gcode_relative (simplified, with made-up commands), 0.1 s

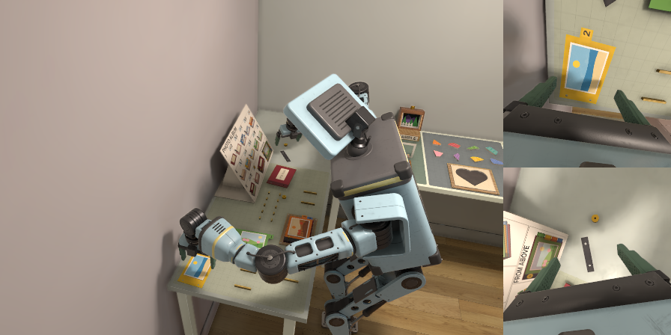R 365 -555 94, 16 -33 -93, -89 -45 0, 107. L 648 229 60, 1 -1 -100, -98 20 -1, 108. Base. Camera 333 1130 1222, 10 -78 -61, -99 -13 0

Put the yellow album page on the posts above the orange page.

T2 G91 G1 X0.9 Y-0.4 Z-3.0
